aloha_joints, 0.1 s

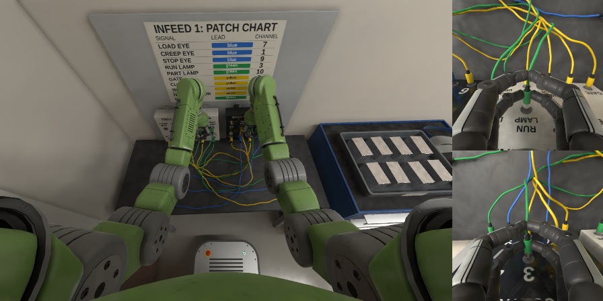R joints -8 22 38 51 123 144 39, 603 -123 166, -1 0 -100, -3 100 0, 0, tips 19 -6 143, 18 5 142, -18 11 145, -18 -11 145. L joints -9 24 28 63 115 153 37, 592 121 165, 0 0 -100, -5 100 0, 0, tips 19 6 143, 18 -4 142, -18 -12 145, -18 11 144. Torso joints 827. Base. Head 0 57. Camera 106 0 800, 54 0 -84, 0 -100 0
[-0.152, 0.414, 0.486, 1.105, 2.011, 2.675, 0.646, 0.00, 0.019, 0.006, 0.143, 0.018, -0.004, 0.142, -0.018, -0.012, 0.145, -0.018, 0.011, 0.144, -0.142, 0.390, 0.658, 0.884, 2.148, 2.511, 0.689, 0.00, 0.019, -0.006, 0.143, 0.018, 0.005, 0.142, -0.018, 0.011, 0.145, -0.018, -0.011, 0.145, 0.827, 0.000, 0.000, 0.000, 0.000, 1.000]

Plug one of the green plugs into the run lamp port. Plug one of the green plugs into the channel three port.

[-0.150, 0.449, 0.450, 1.094, 2.038, 2.643, 0.670, 0.00, 0.019, -0.015, 0.130, 0.018, 0.025, 0.121, -0.018, 0.026, 0.120, -0.018, -0.026, 0.120, -0.140, 0.429, 0.620, 0.869, 2.169, 2.484, 0.709, 0.00, 0.019, 0.015, 0.130, 0.018, -0.025, 0.121, -0.018, -0.026, 0.120, -0.018, 0.027, 0.120, 0.827, 0.000, 0.000, 0.000, 0.000, 1.000]
